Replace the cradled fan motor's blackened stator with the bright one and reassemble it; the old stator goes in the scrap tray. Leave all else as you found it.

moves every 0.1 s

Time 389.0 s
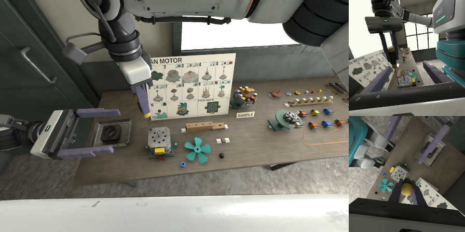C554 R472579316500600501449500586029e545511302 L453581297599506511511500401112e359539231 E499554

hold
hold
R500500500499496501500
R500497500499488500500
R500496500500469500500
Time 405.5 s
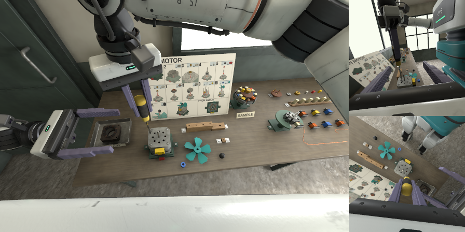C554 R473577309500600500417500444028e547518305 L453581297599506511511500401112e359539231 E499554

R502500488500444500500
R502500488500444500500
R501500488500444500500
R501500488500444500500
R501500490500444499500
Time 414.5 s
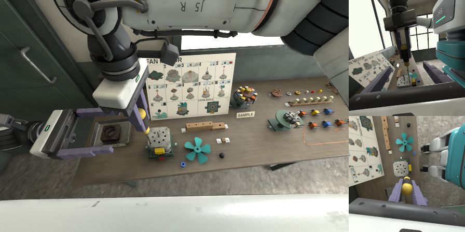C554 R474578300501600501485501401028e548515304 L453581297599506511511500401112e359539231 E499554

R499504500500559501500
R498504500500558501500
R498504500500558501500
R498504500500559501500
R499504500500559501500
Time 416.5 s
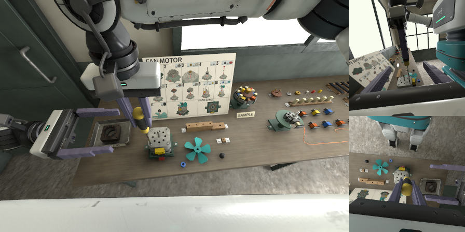C554 R473578300500600500400500495028e549508302 L454581297599506511511500401112e359539231 E499554

R500500500500441500500
R501500500500441500500
R501500500500441500500
R500500500500441500500
R500500500500442500500
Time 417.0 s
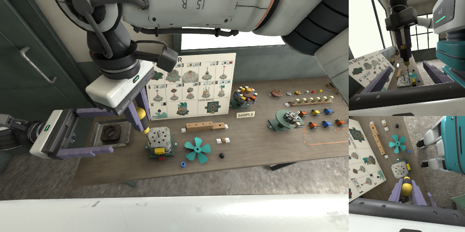C554 R474578300500600500472500404028e548515304 L453581297599506511511500401112e359539231 E499554

R500500501500442500500
R501500500500441500500
R500500500500441500500
R500500501500441500500
R499500501500441500500
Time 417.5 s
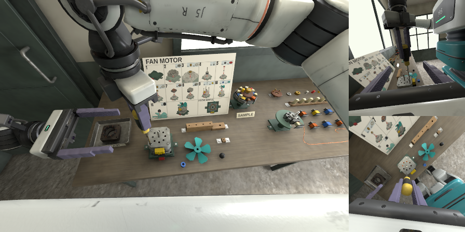C554 R474578300500600500574500433028e548520305 L453581297599506511511500401112e359539231 E499554

R500500500500442500500
R500500500500442500500
R499500500501441500500
R499500500501441500500
R499500500500443499500
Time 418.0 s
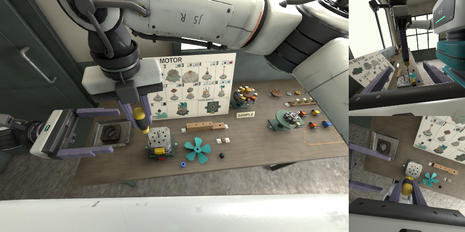C554 R473578300500600500593500537028e547524306 L454581297599506511511500401112e359539231 E499554

R500503500500454499500
R500506500500471500500
R500504500500506501500
R501503500500540500500
R500503500500555500500
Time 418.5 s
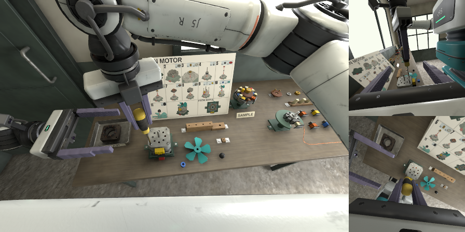C554 R473579300500600501594500533029e547525306 L453581297599506511511500401112e359539231 E499554

R501503500500558500500
R501502500500558501500e503491499
R501502500500558501500
R500502500499558500500
R500502499499558500500
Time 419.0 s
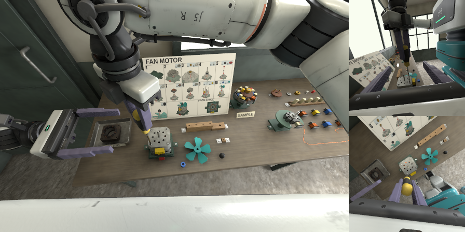C554 R474579300500600500573500432028e548521305 L453581297599506511511500401112e359539231 E499554

R500502499500558500500
R500502499500558501500
R499502499500558501500
R499502499500558501500
R499502499500558501500
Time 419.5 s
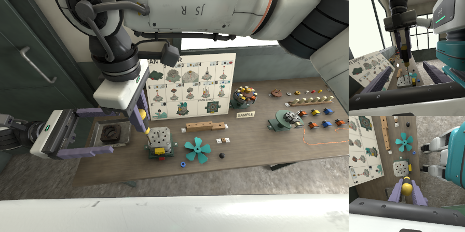C554 R474579300500600500473501404028e548517305 L453581297599506511511500401112e359539231 E499554

R499502499500558501500
R498502500500558501500
R498502500500558501500
R498502500500558501500
R499502500500558501500
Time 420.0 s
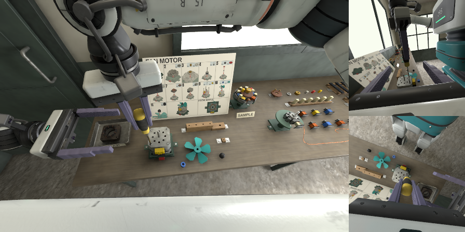C554 R473579300501600500402501480028e548512303 L453581297599506511511500401112e359539231 E499554

R499502500500558501500
R499502501500558501500
R499502501500558501500
R499502501500554500500
R499502500501533500500
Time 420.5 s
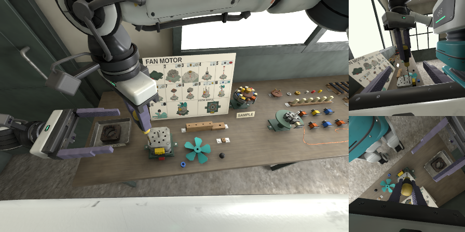C554 R473579300500600500431500572028e548506301 L453581297599506511511500401112e359539231 E499554

R499502500501512500500
hold
hold
R500499501500495501500
R500497501500487501500
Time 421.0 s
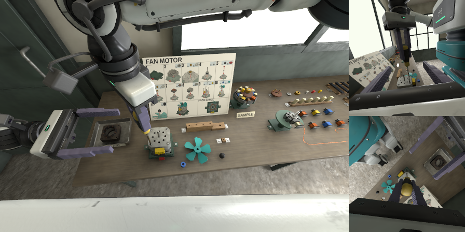C554 R473579300500600500432500573028e548505300 L454581297599506511511500401112e359539231 E499554

R499497500500469500500
R500498500501451500500
R500499500501443500500
R501500500500442500500
R500500500500442500500
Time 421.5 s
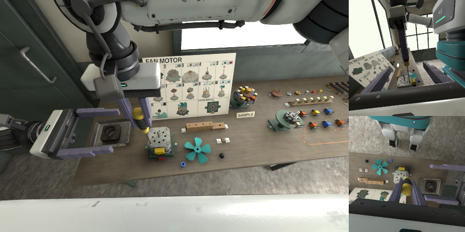C554 R473578300500600500401500484028e548510302 L453581297599506511511500401112e359539231 E499554

R501500500500441500500
R501500499500441500500
R500500500500442500500
R500500500500442500500
R500500501500441500500
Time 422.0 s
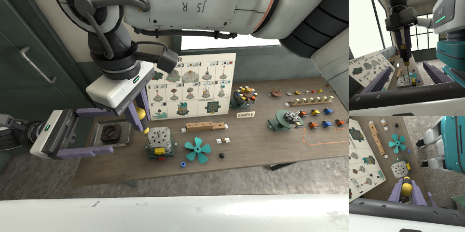C554 R474578300499600500471500404028e549516304 L453581297599506511511500401112e359539231 E499554

R501500500500441500500
R500500500500441500500
R500500500501441500500
R500500501501441500500
R500500501500442499500
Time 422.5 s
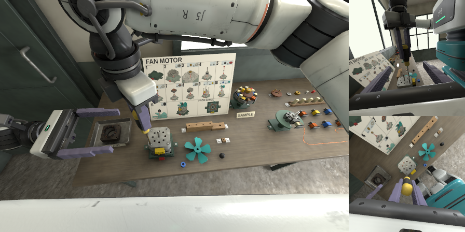C554 R474578300500600500574501433028e548521305 L453581297599506511511500401112e359539231 E499554

R500500500500442499500
R499500500500441500500
R499499500500441500500
R499499500500441500500
R500501500500443500500e501492499
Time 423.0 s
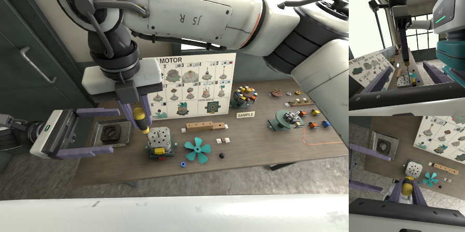C554 R473578300500600500593500537028e547525306 L454581297599506511511500401112e359539231 E499554

R500504500500454500500
R500505500501471500500
R500504500500506500500
R500503500500540500500
R500503500500555500500e503493499
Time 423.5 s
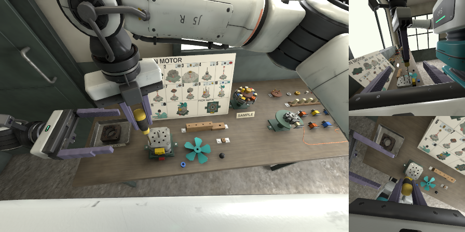C554 R473579300500600500590500543028e547523306 L453581297599506511511500401112e359539231 E499554

R501503500500558500500
R501503500500558500500
R500503500499558500500
R500503500499559500500
R500503499500559501500
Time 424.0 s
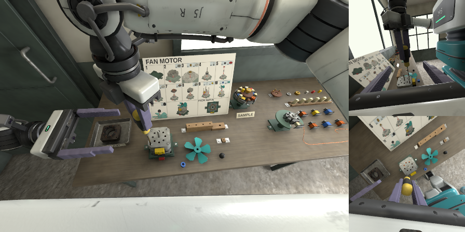C554 R474579300500600500573500432028e548518305 L453581297599506511511500401112e359539231 E499554

R500503498500558501500
R500503499500558501500e502491498
R499503499499558501500
R499503499499559501500
R499503499500559501500
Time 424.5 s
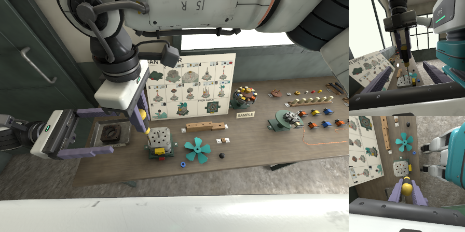C554 R474579300500600500473500404028e548513304 L453581297599506511511500401112e359539231 E499554

R498503499500558501500e501487496
R498503500500558501500
R499503500500558501500
R499503500500559501500
R499503500500559501500
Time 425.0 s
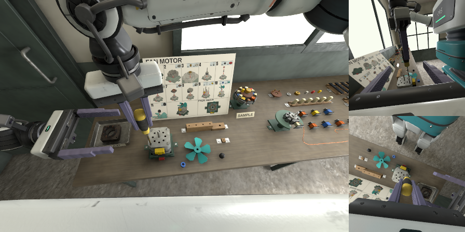C554 R474579300500600500402500479028e548506301 L453581297599506511511500401112e359539231 E499554

R498503500500558501500
R498503500500558500500
R498503501500558500500
R499503501500555501500
R500503500501535501500
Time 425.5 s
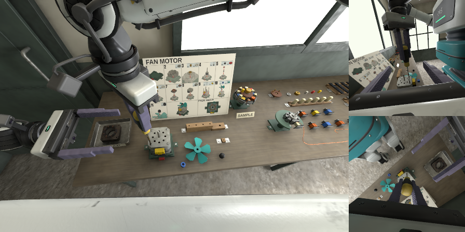C554 R473579300500600500427501568028e547499298 L453581297599506511511500401112e359539231 E499554

hold
R499503501
hold
hold
R500500501500496501500
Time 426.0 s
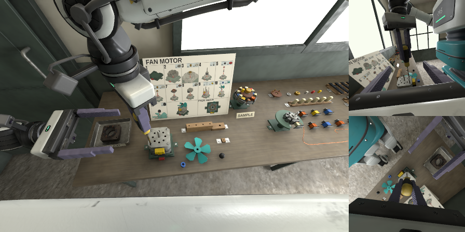C554 R473579300500600500433500574028e547498297 L453581297599506511511500401112e359539231 E499554

R500497501500488501500
R499497500500470501500
R499498500501452500500
R501500500501443500500
R501500500500441500500
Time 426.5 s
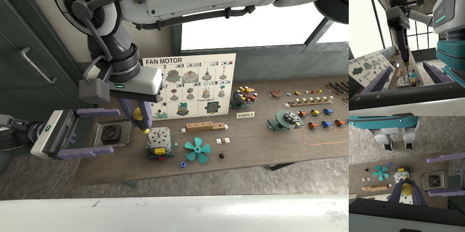C554 R473579300500600500400500506028e548503300 L454581297599506511511500401112e359539231 E499554

R500500499500441500500
R500500499500442500500
R501500500500442500500
R501500501500441500500
R500500500500441500500e500509503
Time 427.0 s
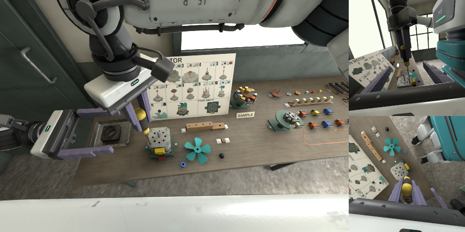C554 R474579300500600500451500413028e549511303 L453581297599506511511500401112e359539231 E499554

R500500500500442500500
R500500500500442500500
R501500501501441500500
R500500500500441500500
R500500500500441500500
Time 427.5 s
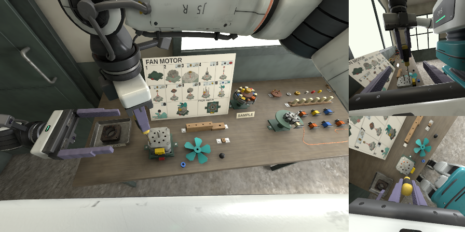C554 R474579300500600500557500418028e549517304 L453581297599506511511500401112e359539231 E499554

R499499501500441500500
R500500501501442500500
R500500500500442500500
R500500500500441499500
R499500500500441499500
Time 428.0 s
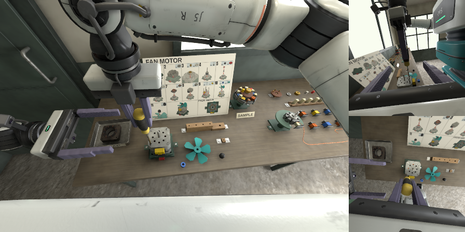C554 R474579300500600500599500516028e548522305 L453581297599506511511500401112e359539231 E499554

R499500500501443500500
R499503500500454500500
R500505500500471500500
R500504500500506500500
R500503500500540500500
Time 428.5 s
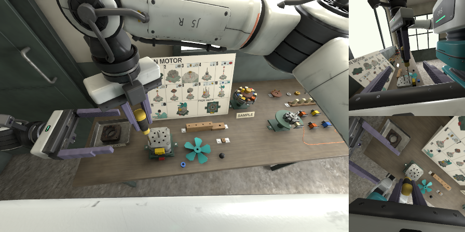C554 R473580300500600500585500552028e547524306 L453581297599506511511500401112e359539231 E499554

R500503500500555501500
R501503500500558501500
R500503500500558501500
R500503500500558500500e501490498
R500503500500559500500
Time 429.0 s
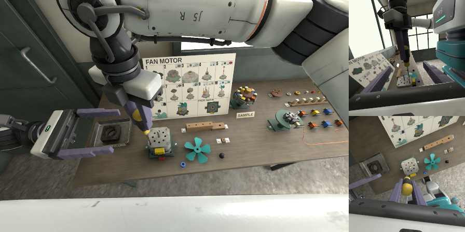C554 R474579300500600500591500460028e548520305 L453581297599506511511500401112e359539231 E499554

R500503499500559501500
R500503499500558501500
R500503499500558501500
R499503500500559501500
R499503500500559501500
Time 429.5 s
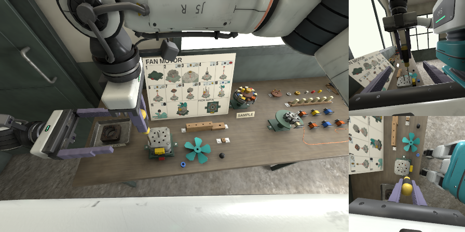C554 R474579300501600500495500400028e548515304 L453581297599506511511500401112e359539231 E499554

R499503500500558501500
R499503500500558501500
R499503500500559501500
R498503500500559501500
R498503500500558501500
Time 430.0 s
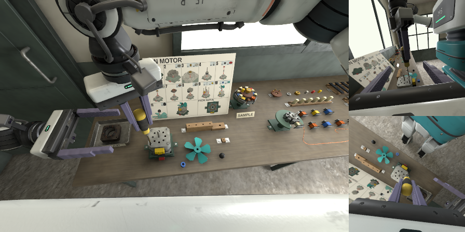C554 R474579300501600500409500458028e548510302 L453581297599506511511500401112e359539231 E499554

R498503500500558501500e500485494
R499503500501558501500
R499503500501559501500
R499503501500559501500
R499503501500554501500
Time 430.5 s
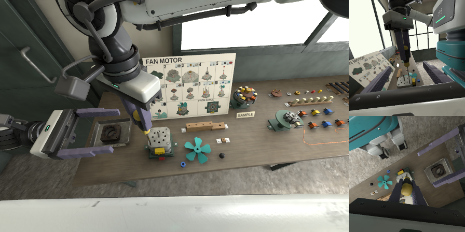C554 R473579300500600500421500561028e548502299 L453581297599506511511500401112e359539231 E499554

R499503501500534500500
R499503501501513500500
hold
hold
R500500501500496501500
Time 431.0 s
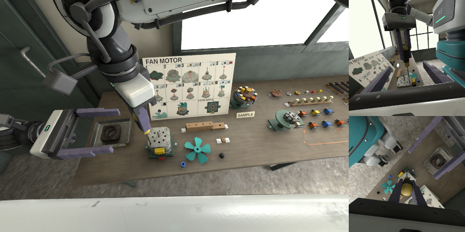C554 R473579300500600500433500574028e547499298 L453581297599506511511500401112e359539231 E499554

R500497501500488501500
R499497500500469500500
R499498500501451500500
R500500499500443500500
R501500500500442500500
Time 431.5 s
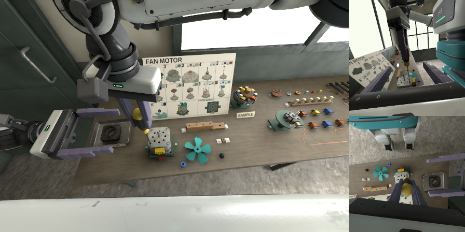C554 R473578300500600500401500517028e548504300 L454581297599506511511500401112e359539231 E499554

R501500500500442500500
R501500500500442500500
R500500500500441500500
R500500500500441500500
R501500500500441500500
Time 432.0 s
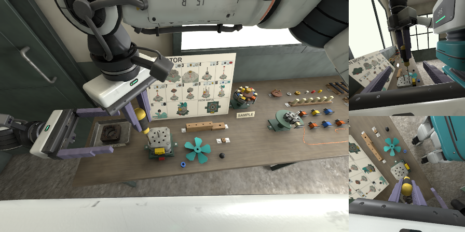C554 R473578300500600500442500419028e548512303 L453581297599506511511500401112e359539231 E499554

R501500500500441500500
R500500501500442500500
R500500500500442500500
R500500500500441500500
R500500501500441500500
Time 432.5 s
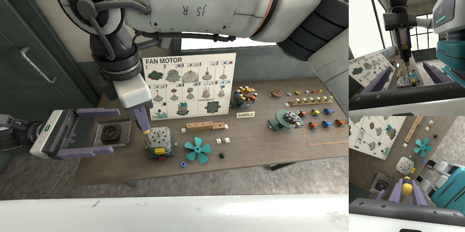C554 R474578300500600500557500418028e549518305 L453581297599506511511500401112e359539231 E499554

R499500501500442500500
R500500500500442499500
R500500500501441500500
R499499500500441500500
R500500500500441500500
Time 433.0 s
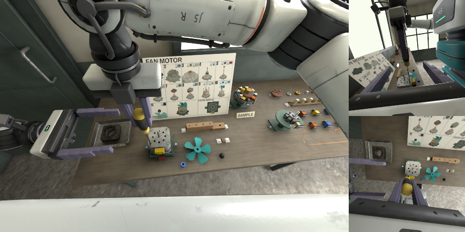C554 R473578300500600500599500516028e548523306 L453581297599506511511500401112e359539231 E499554

R499501500500443500500
R500503500501454500500
R500505500501471500500
R499504500500506500500
R500503500500540500500
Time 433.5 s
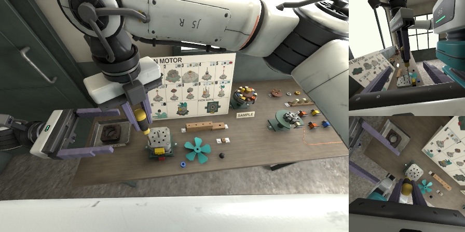C554 R473579300500600500585500552028e547525306 L453581297599506511511500401112e359539231 E499554

R500503500500555500500e503492499
R500503500500558500500
R500503500500558501500
R500503500500558501500
R500503500500559501500
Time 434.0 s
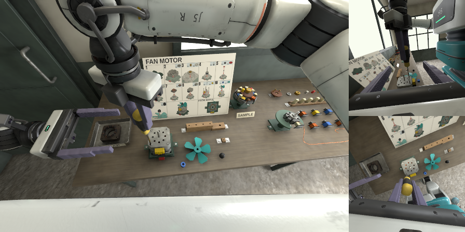C554 R474579300500600501591500459028e548521305 L453581297599506511511500401112e359539231 E499554

R500503500500559501500
R500503499500558501500
R500503499500558501500
R499503500500559501500
R499503500500559501500
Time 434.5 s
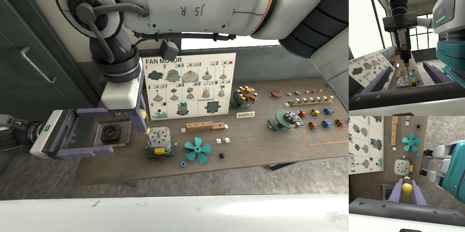C554 R474579300501600500495500400028e548516305 L453581297599506511511500401112e359539231 E499554

R499503500500558501500
R499503500500558501500
R499503500500559501500
R498503500500559501500
R498503500500558501500e501487496
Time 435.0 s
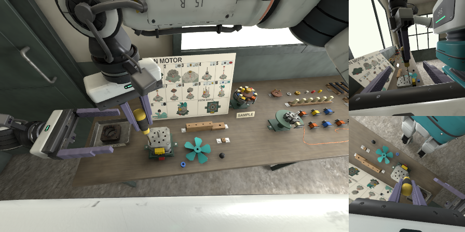C554 R474579300501600500409501458028e548511303 L453581297599506511511500401112e359539231 E499554

R499503500500558501500
R499503500501559501500
R499503501501559501500
R498503501500558501500
R499503501500554500500
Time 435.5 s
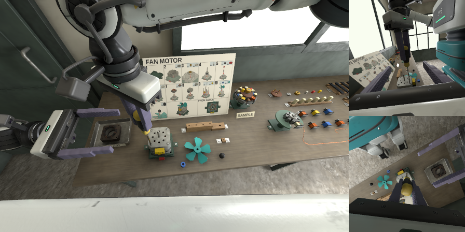C554 R473580300500600500420500561028e548504300 L453581297599506511511500401112e359539231 E499554

R499503501501534500500
R499503501501513501500
hold
R500503501
hold
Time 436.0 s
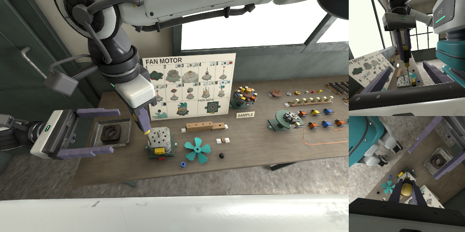C554 R473580300500600500434500575028e547502299 L453581297599506511511500401112e359539231 E499554

R499503501500500500500
R499500501500496500500
R500497501500488501500
R500497501500470501500
R500498500501452501500
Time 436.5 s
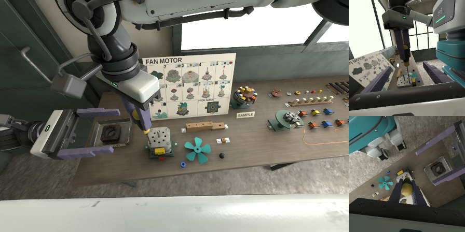C554 R473579300500600500413500549028e548504300 L453581297599506511511500401112e359539231 E499554

R500500499500443500500
R500500499500441500500
R501500500500442500500
R501500500500442500500
R500500500500441500500
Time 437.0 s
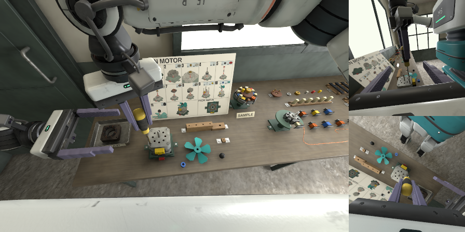C554 R474579300500600500418500443028e549511303 L453581297599506511511500401112e359539231 E499554

R500500500500441500500
R500500500500441500500
R500500500500441500500
R501500500500442500500
R500500501500442500500
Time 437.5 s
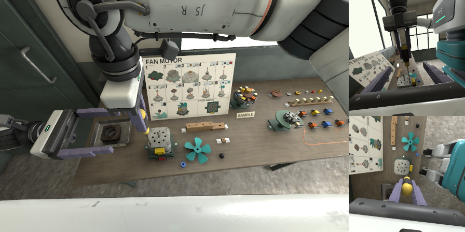C554 R474579300500600500516500401028e548517305 L453581297599506511511500401112e359539231 E499554

R500500501500441500500
R500500500500441500500
R500499500500441500500
R500500500500441500500
R500500500500442500500
